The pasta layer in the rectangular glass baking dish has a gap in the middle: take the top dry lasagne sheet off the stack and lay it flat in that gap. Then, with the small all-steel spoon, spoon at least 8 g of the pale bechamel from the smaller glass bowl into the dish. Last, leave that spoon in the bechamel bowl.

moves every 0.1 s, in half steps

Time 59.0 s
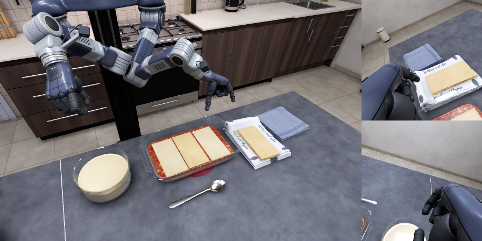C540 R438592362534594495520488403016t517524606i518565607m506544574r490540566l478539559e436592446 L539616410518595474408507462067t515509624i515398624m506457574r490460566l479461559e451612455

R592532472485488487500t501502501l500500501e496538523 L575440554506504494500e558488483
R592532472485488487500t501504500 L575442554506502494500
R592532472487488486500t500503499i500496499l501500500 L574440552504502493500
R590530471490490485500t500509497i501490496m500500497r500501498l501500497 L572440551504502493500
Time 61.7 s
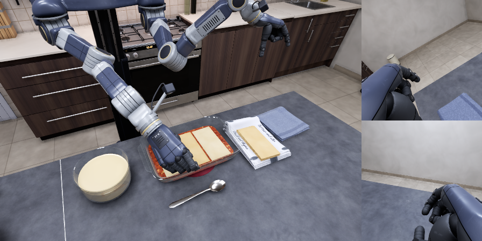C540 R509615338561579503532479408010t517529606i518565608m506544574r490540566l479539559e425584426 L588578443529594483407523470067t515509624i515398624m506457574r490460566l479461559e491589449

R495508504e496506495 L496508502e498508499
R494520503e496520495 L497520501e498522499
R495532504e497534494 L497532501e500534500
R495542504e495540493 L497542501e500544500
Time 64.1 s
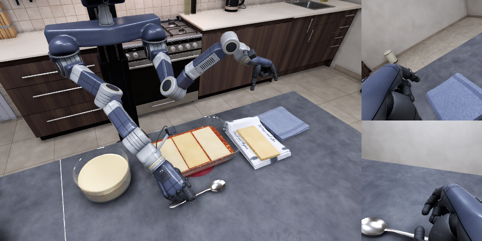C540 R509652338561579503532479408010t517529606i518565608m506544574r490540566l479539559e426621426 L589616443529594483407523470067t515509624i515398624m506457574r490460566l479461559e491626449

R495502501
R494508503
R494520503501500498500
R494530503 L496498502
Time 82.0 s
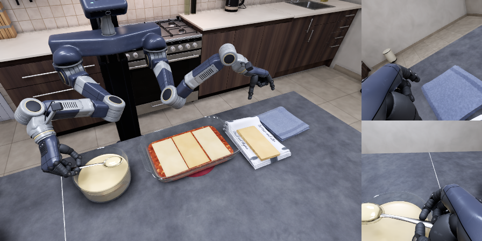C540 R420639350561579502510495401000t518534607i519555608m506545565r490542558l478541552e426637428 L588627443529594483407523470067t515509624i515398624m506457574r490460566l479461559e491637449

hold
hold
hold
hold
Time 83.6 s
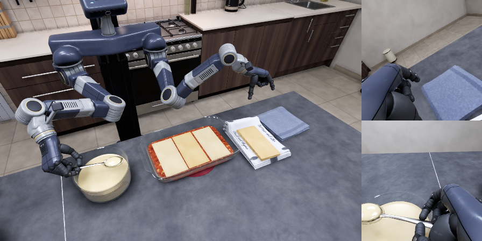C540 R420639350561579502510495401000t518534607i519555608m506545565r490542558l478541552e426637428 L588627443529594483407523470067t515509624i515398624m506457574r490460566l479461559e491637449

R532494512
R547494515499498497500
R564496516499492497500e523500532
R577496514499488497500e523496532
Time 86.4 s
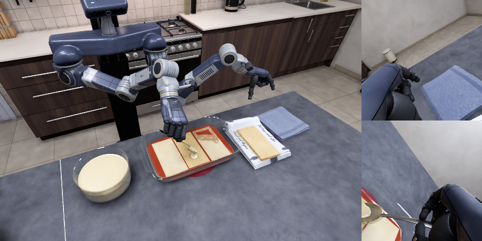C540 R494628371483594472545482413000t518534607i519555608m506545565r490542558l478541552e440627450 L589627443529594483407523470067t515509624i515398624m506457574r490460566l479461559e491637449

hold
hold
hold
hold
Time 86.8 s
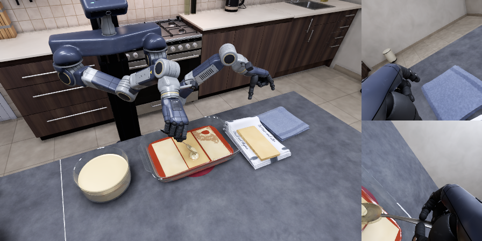C540 R495628372482594471545482413000t518534607i519555608m506545565r490542558l478541552e440626450 L588627443529594483407523470067t515509624i515398624m506457574r490460566l479461559e491637448

R496498502
hold
hold
hold
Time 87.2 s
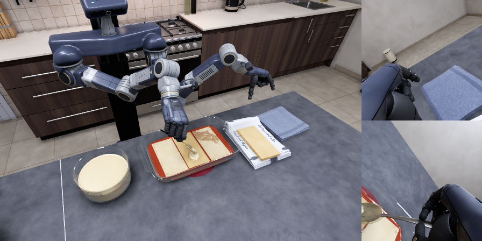C540 R495628372482594471545482413000t518534607i519555608m506545565r490542558l478541552e440626450 L588627443529594483407523470067t515509624i515398624m506457574r490460566l479461559e491637448

R493500500502500497500
R488504498504500493500
R483508493508498486500e500512504
R478508490512498479500
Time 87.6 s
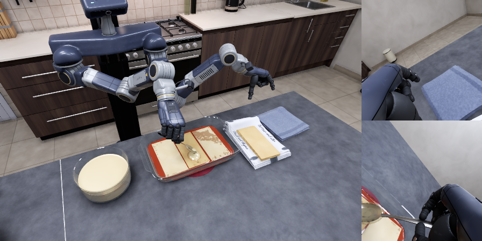C540 R493630371489596476545483412000t518534607i519555608m506545565r490542558l478541552e440628450 L589627443529594483407523470067t515509624i515398624m506457574r490460566l479461559e491637449

R473508487516500472500
R469512485518502469500
R469514482519500467500
R469514485521500468500
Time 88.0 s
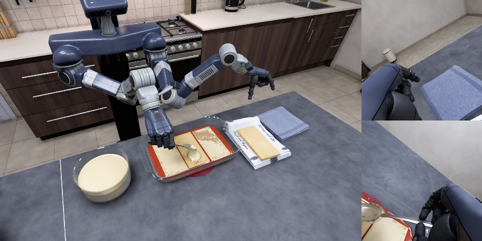C540 R488633367512599489541485410000t518534607i519555608m506545565r490542558l478541552e440633450 L588627443529594483407523470067t515509624i515398624m506457574r490460566l479461559e491637449

R469514485521500468500t500503499i500497498
R468516484521500468500m500499501r500500501
R463514484519500467500m500499502l500500501
R454512483517502470500
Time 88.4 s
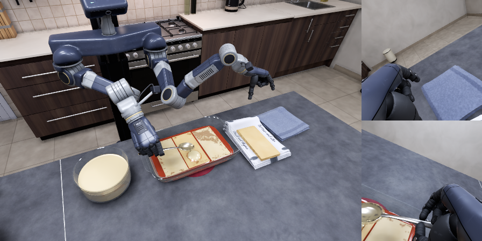C540 R482636364536593503538489408000t518535607i519555608m506544566r490542558l478541553e438635449 L588627443529594483407523470067t515509624i515398624m506457574r490460566l479461559e491637449

R431508479512506479500t501502499r500500501e494506487
R407500477508510486500m500500501r500500501l501499501e493504484
R395494479505512491500e490504478
R391492477503514495500e486504471
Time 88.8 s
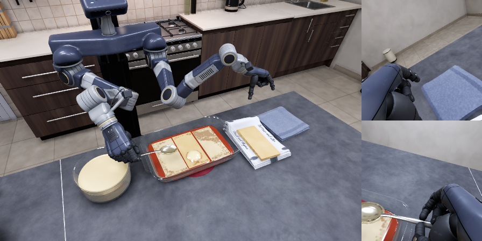C540 R463636359545589505529490405000t518534607i519555608m506544567r490542559l479540554e437637445 L588627443529594483407523470067t515509624i515398624m506457574r490460566l479461559e491637449

R391492477502514497500t500503498e485498466
R391494477502514497500t500504498i501496498e482496462
R391494477502514497500e478494458
R390492479502512497500t500503499e476490457
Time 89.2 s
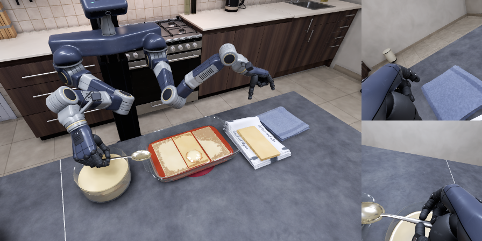C540 R442635355548588501520491402000t518535606i519555608m506544567r490542559l479540554e433637438 L588627443529594483407523470067t515509624i515398624m506457574r490460566l479461559e491637449

R392492480502512497500e472488452
R399494479502512501500e471490454
R424496484497508514500e478498469
R452500491492504526500
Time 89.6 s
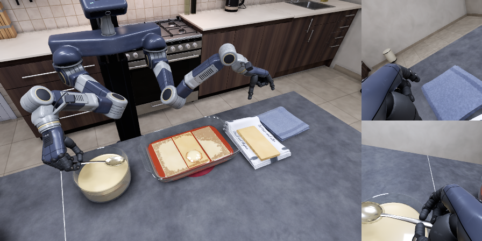C540 R421634350543590496512490401000t518534607i519554608m506544567r490542559l479540554e428635430 L588627443529594483407524470067t515509624i515398624m506457574r490460566l479461559e491637449

R472502496490502533500
R481504496491502536500
R486506497490500533500
R489512499491500527500
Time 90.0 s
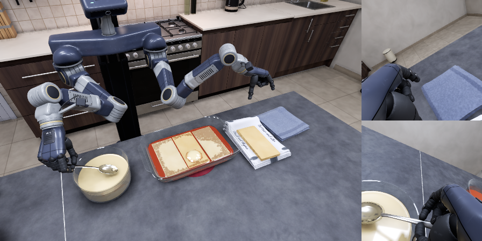C540 R416636349521597490514487402000t518534607i519554608m506544567r490542559l479540554e426640429 L588627443529594483407523470067t515509624i515398624m506457574r490460566l479461559e491637449

R499522502496500516500
R509530505i500497498
R515532506500500496500
R518528508502500492500m500500501r500500501l500500501
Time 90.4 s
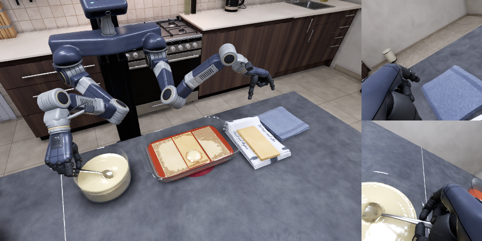C540 R418643349516598489515487402000t518534607i519554608m506544567r490542559l479540554e426645433 L588627443529594483407523470067t515509624i515398624m506457574r490460566l479461559e491637449

R517520507502500492500
R513508505502500488500
R501496503506500478500
R488488500508500470500
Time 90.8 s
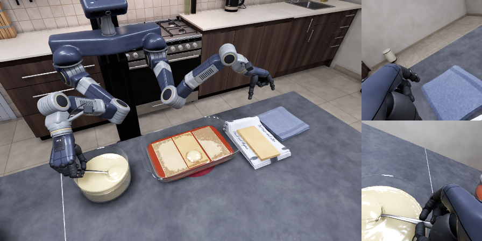C540 R421644350528596492513488402000t518534607i519555608m506544568r490542560l479540555e427646434 L588627443529594483407523470067t515509624i515398624m506457574r490460566l479461559e491637449

R483484497510500467500e499464478
R488484498511500465500
R491484499509500464500r500500499l500500499
R493486500510500467500
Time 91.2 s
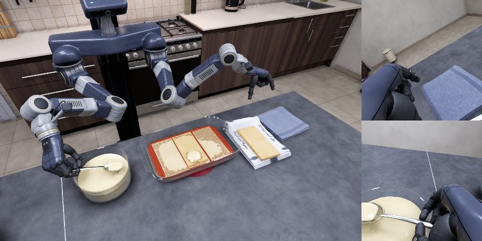C540 R419640349552585499510492401000t518534607i519555608m506544568r490542560l479540554e427639429 L588627443529594483407523470067t515509624i515398624m506457574r490460566l479461559e491637449

R496488500508500474500
R499492502505500482500
hold
hold
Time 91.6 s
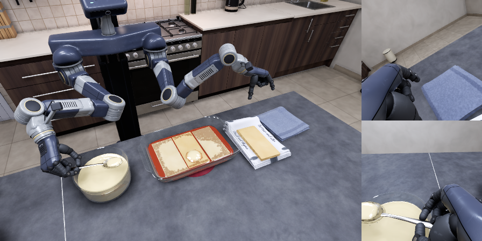C540 R420639350561579502510495401000t518534607i519555608m506544568r490542560l478540554e426636428 L588627443529594483407523470067t515509624i515398624m506457574r490460566l479461559e491637449

R499498502
hold
R499498502
hold
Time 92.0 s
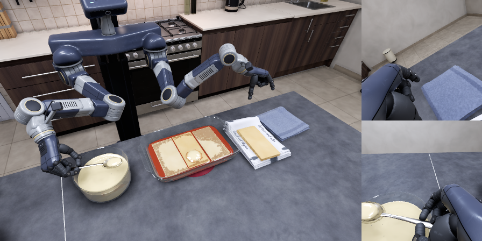C540 R420639349561580502510495401000t518534607i519555608m506544568r490542560l478540554e426636428 L588627443529594483407523470067t515509624i515398624m506457574r490460566l479461559e491637449

hold
hold
hold
hold
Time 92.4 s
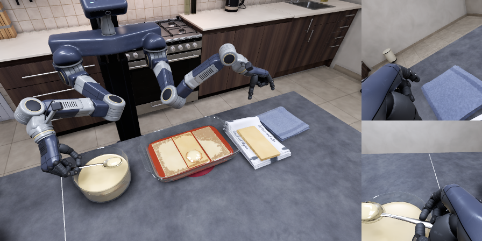C540 R420639350561580502510495401000t518534607i519555608m506544568r490542560l478540554e426636428 L588627443529594483407523470067t515509624i515398624m506457574r490460566l479461559e491637449

hold
hold
hold
hold
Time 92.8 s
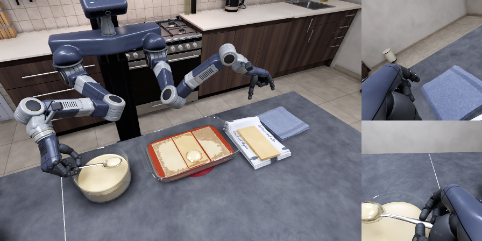C540 R420639350561580502510495401000t518534607i519555608m506544568r490542560l478540554e426636428 L588627443529594483407523470067t515509624i515398624m506457574r490460566l479461559e491637449

hold
hold
hold
hold
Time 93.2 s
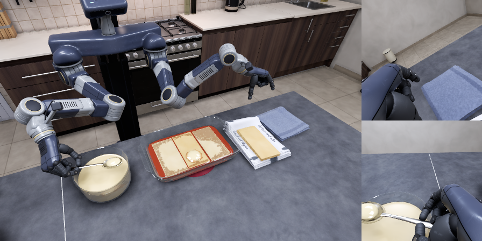C540 R420639350561580502510495401000t518534607i519555608m506544568r490542560l478540554e426636428 L588627443529594483407523470067t515509624i515398624m506457574r490460566l479461559e491637449

hold
hold
R504498505499500497500
R514498508
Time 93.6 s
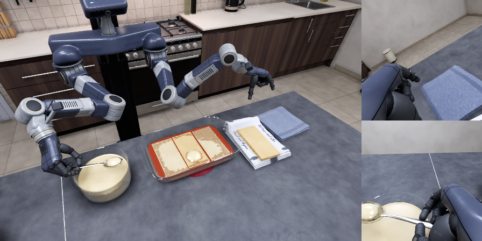C540 R421639350561579501510494401000t518534607i519555608m506544568r490542560l478540554e426636428 L588627443529594483407523470067t515509624i515398624m506457574r490460566l479461559e491637449

R531496513501498498500
R545496519501496498500
R559498527501494498500t501504498m500500499e524504534
R570498535501490498500i501496498l500501500e527502541
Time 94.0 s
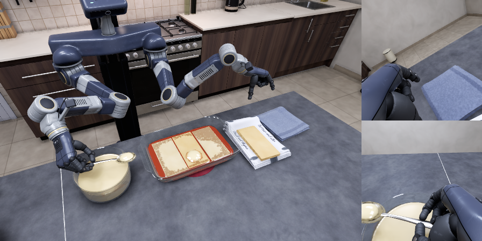C540 R430639353562578504512495401000t518534607i519555608m506544568r490542560l478540554e430637433 L588627443529594483407523470067t515509624i515398624m506457574r490460566l479461559e491637449

R578498540498486499500t501505497m500501498r499500499l500501499e527504545
R581498544498486499500m500501498r499501498
R583498545500484500500
R583498545500484500500
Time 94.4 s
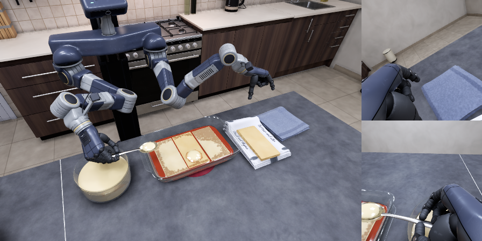C540 R448638363561578510523495403000t519535606i519555609m506545565r490542558l478541553e436638444 L588627443529594483407523470067t515509624i515398624m506457574r490460566l479461559e491637449

R584500543499484502500
R581500544499486502500e516502541
R570496538497488505500e514496536
R557492533493490512500
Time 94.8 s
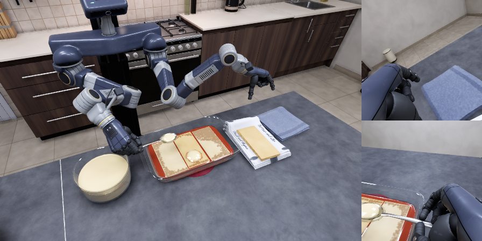C540 R467638372556581515534494406000t519535606i519555609m506545565r490543558l478541553e439639453 L589627443529594483407523470067t515509624i515398624m506457574r490460566l479461559e491637449

R544488528487494518500
R534484524483498525500
R529482521481500529500
R528482520481500529500
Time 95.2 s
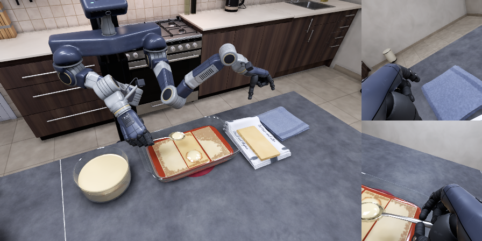C540 R475636377539592506537490408000t519535606i519555609m506545565r490543558l478541553e440640457 L588627443529594483407523470067t515509624i515398624m506457574r490460566l479461559e491637449

R527484518480500530500
R527484518480502530500t499504498i501495497m500500499l501500499
R528484520480500530500
R528484520482500531500
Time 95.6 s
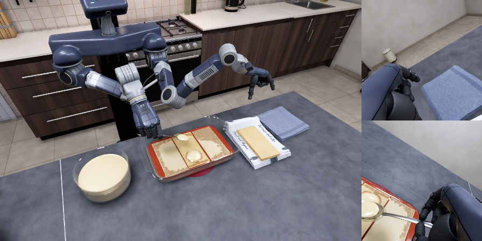C540 R480633380516598492540486410000t519535606i519555609m506545564r490542558l479541552e440640459 L588627443529594483407523470067t515509624i515398624m506457574r490460566l479461559e491637449

R526484519482500531500
R526484519481500529500e505488507
R526486519481500529500e505486507
R524486518482500527500
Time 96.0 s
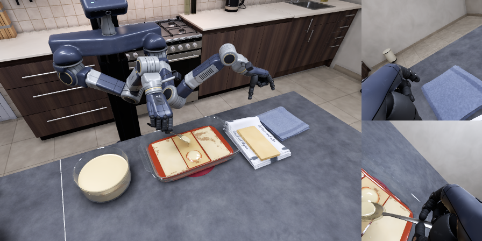C540 R486630384494597478544483412000t519535606i519555609m506545564r490542558l479541552e441638461 L589627443529594483407523470067t515509624i515398624m506457574r490460566l479461559e491637449

R519490515485500522500
R515492511488500516500
R509494508493500512500
R503496506496500507500
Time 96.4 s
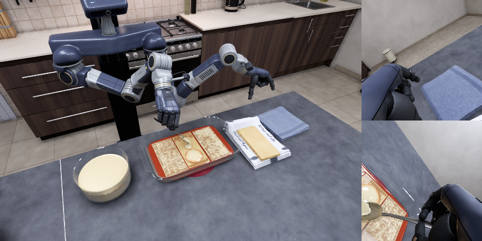C540 R489628385482594471546482413000t518535606i519555609m506545564r490542558l479541552e442636461 L588627443529594483407523470067t515509624i515398624m506457574r490460566l479461559e491637449

hold
hold
R497498501
hold
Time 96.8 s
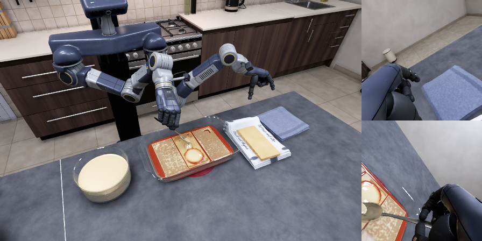C540 R489628386482594471546482413000t518535606i519555609m506545564r490542558l479541552e442636461 L588627443529594483407523470067t515509624i515398624m506457574r490460566l479461559e491637449

hold
hold
hold
hold
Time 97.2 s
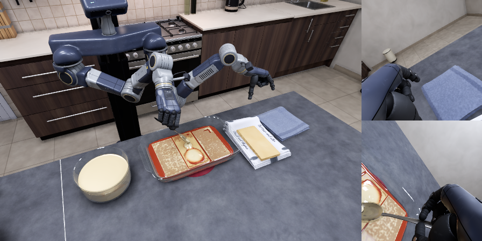C540 R489628386482594471546482413000t518535606i519555609m506545564r490542558l479541552e442636461 L588627443529594483407523470067t515509624i515398624m506457574r490460566l479461559e491637449

hold
R494500499502500497500
R490502494507500492500
R484506491511500485500
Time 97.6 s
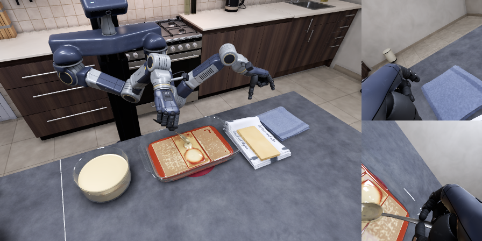C540 R488629385485595474545483412000t518535606i519555609m506545564r490542558l479541552e442636461 L589627443529594483407523470067t515509624i515398624m506457574r490460566l479461559e491637449

R478508490512500479500
R473510487515500474500
R469512485518500469500t500502499i500496497m500500501
R468514484521500468500m500500502r500499501l500500501
